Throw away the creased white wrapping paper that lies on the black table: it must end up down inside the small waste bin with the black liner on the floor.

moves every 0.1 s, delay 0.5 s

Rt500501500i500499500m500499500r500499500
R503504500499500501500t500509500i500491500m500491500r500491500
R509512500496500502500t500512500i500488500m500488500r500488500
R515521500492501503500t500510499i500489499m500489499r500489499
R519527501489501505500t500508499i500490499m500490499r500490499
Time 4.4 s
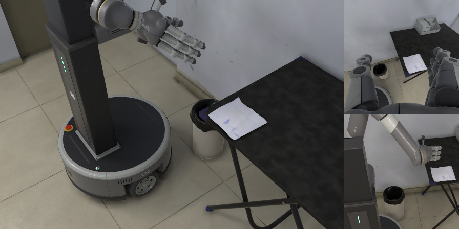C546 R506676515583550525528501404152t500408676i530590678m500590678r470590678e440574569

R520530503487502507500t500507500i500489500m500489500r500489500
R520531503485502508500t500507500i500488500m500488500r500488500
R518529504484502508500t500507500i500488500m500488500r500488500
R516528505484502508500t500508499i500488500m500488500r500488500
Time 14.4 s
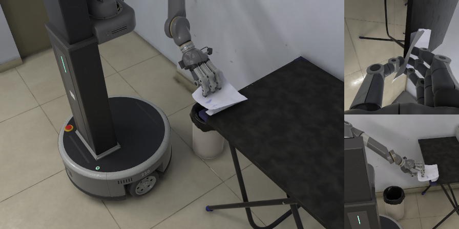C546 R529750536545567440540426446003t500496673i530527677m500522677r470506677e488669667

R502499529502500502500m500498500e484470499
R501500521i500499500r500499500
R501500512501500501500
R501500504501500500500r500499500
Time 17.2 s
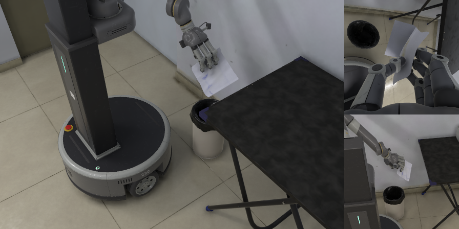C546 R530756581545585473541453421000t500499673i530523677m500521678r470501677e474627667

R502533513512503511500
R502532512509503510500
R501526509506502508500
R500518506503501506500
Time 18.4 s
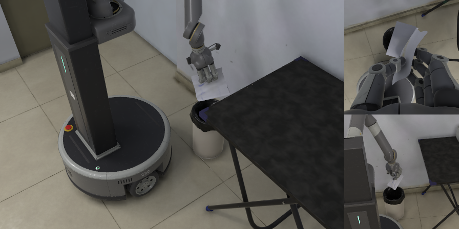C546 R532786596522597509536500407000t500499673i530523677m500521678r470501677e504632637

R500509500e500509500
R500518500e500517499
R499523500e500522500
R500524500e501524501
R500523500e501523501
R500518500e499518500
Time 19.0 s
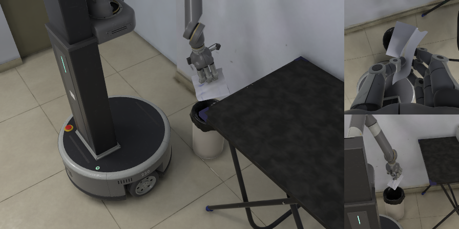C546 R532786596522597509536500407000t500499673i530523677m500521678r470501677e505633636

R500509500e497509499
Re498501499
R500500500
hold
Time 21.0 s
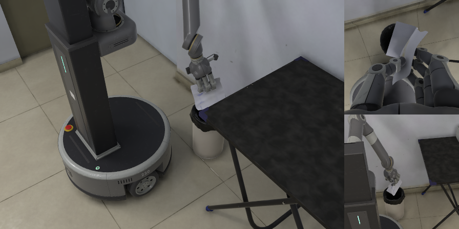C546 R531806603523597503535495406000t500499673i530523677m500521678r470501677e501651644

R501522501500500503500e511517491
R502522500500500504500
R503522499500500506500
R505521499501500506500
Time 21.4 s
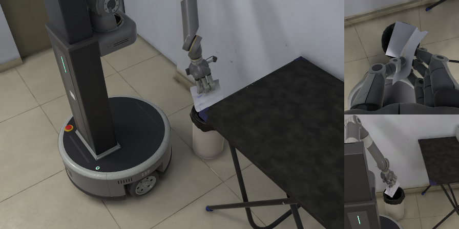C546 R531816609522598499535491407000t500499673i530523677m500521678r470501677e498660652

R505522499501500506500
R505524500500500507500
R508524501500500507500e528510444
R509522500501500505500e524511444
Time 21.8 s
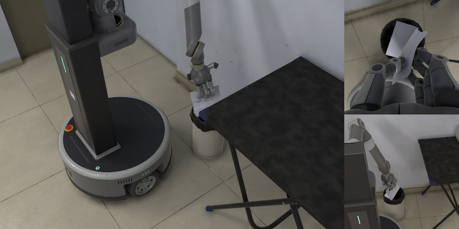C546 R531826610517599499535493407000t500499673i530523677m500521678r470501677e502667649

R508520500501500503500e510518477
R505520501500500503500e499522506
R504524501500500503500
R504529500500500503500
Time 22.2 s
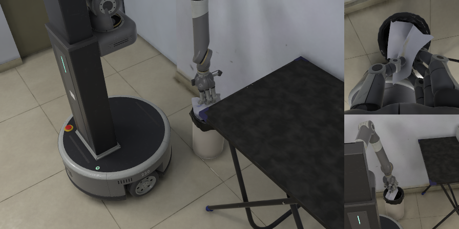C546 R533836610506600499536497407000t500499673i530523677m500521678r470501677e512672634

R502531500
R501530501
R501529500
R500527500501500500500
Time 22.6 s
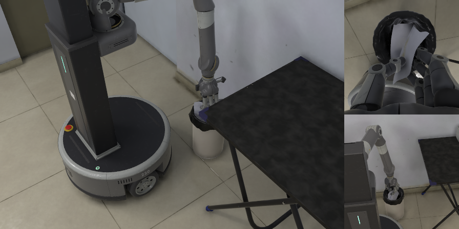C546 R536846610501600500536500407000t500499673i530523677m500521678r470501677e517679623

R500524500
R501521500
R500517500
R500513500
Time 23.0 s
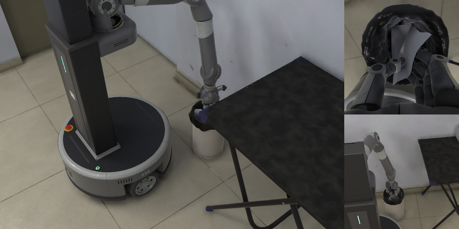C546 R537860610498600500536500407000t500499673i530523677m500521678r470501677e514695628

R500508500
hold
hold
hold
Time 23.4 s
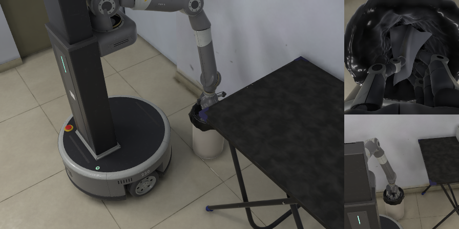C546 R537870610498600500536501407000t500499673i530523677m500521678r470501677e512706628

hold
hold
hold
hold
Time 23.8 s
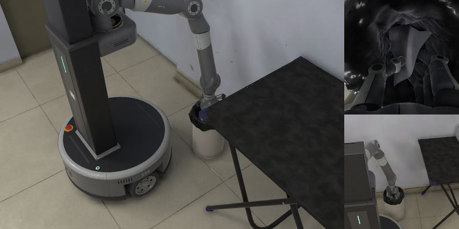C546 R537873610498600501536501407000t500499673i530523677m500521678r470501677e511710627

Rt500500499m500497499r500501500
Rt500490502i500500501m500499500r500510501
Rt500480502m500502500r500519501
Rt500478502i500501501m500503501r500520501
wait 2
Rm500501500
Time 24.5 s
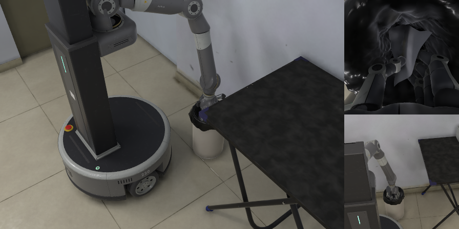C546 R537873610498600501536501407000t500498673i530523677m500520677r470502677e511710627

hold
R500495500t500499500
R500488500
R501478500
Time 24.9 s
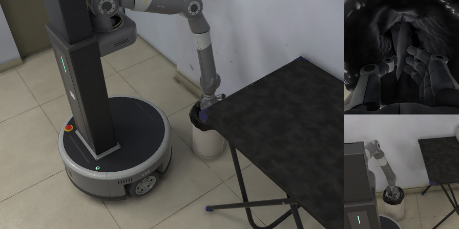C546 R537873610498600501536501407021t500479675i530523678m500522678r470521678e511710627

R500470500
R500463500t500497500i500503500m500503500r500503500
R499459500
R498465500500500500500t500495500i500505500m500505500r500505500
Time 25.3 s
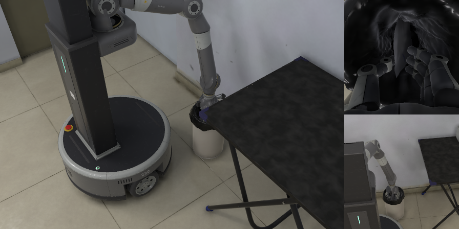C546 R537872610498600501536501407025t500475676i530523678m500523678r470523678e512709627

R498479500500500499500
R499488499500500498500e505483487
R499490500501500497500
R497490499501500497500e506486482
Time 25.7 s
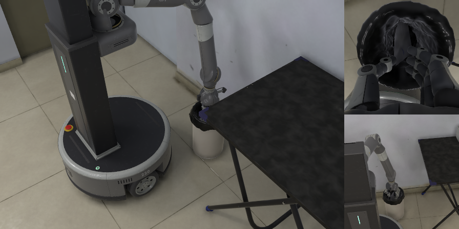C546 R537859610499600501536501407026t500474676i530524678m500524678r470524678e515696626

R497490499500500498500e499490503
R498490501500499497500e496492513
R498490499501500497500e494493518
R498489499501500497500t500497500i500503500m500503500r500503500e491494525
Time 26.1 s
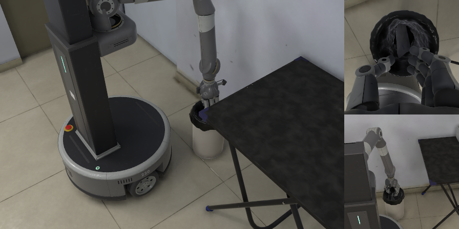C546 R537848610501600501536500407035t500470676i530529678m500529678r470528678e517683622

R497484500501500494500e483493541
R496479499501500490500i500502500e476494551
R495475499501500488500t500496500i500503500m500503500r500504500e473497550
R493471498502500486500m500503500r500503500e469499550
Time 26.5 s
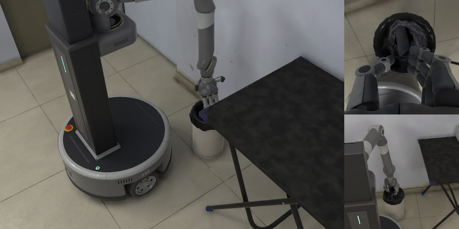C546 R536844610506600501536499407036t500469676i530529678m500529678r470529678e518677619

R491469497502500484500t500495500i500504500m500504500r500504500e467503547
R488469496502500484500t500496500i500504500m500504500r500503500
R486471495502500487500t500495500i500504500m500504500r500504500
R487478495501500491500t500496500i500504500m500504500r500504500
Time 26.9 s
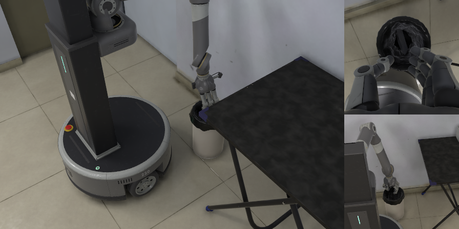C546 R535837609515599503536497407041t500467676i530531678m500531678r470531678e512675636

R490486496501501494500
R494494498t500498500
hold
hold
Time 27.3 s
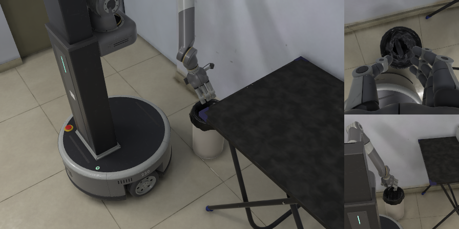C546 R531823608536593505535492407050t500462676i530535678m500536678r470535678e499674655

hold
hold
R499501500
hold
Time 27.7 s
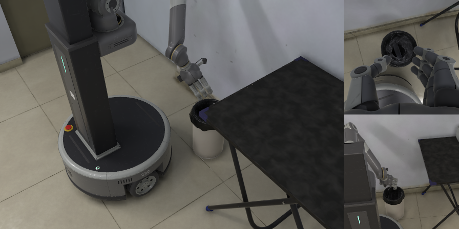C546 R528816607545589506533490406057t500459676i530539678m500539678r470539678e494674661

hold
hold
hold
hold
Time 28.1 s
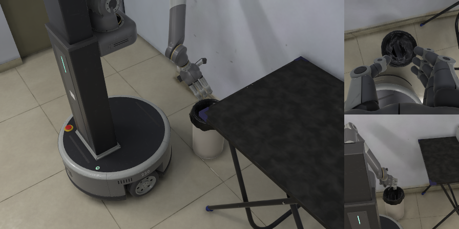C546 R527816607545589506533490406057t500459676i530539678m500539678r470539678e494674661

hold
hold
hold
hold
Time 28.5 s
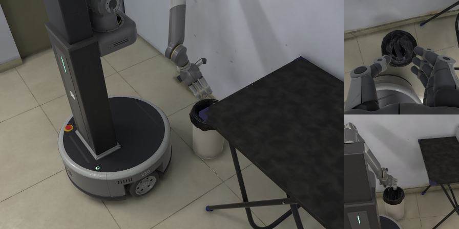C546 R527816607545589506533490406057t500459676i530539678m500539678r470539678e494675661

hold
hold
hold
hold
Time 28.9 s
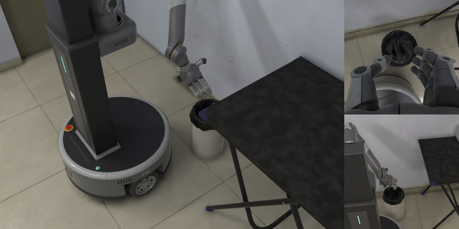C546 R527816607545589506533490406057t500459676i530539678m500539678r470539678e494675661

hold
hold
hold
hold
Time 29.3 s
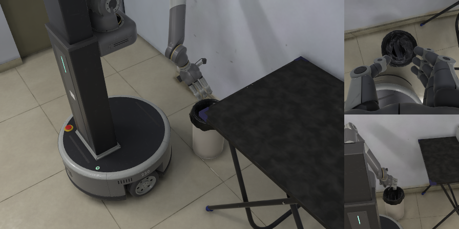C546 R527816607545589506533490406057t500459676i530539678m500539678r470539678e494675661

done
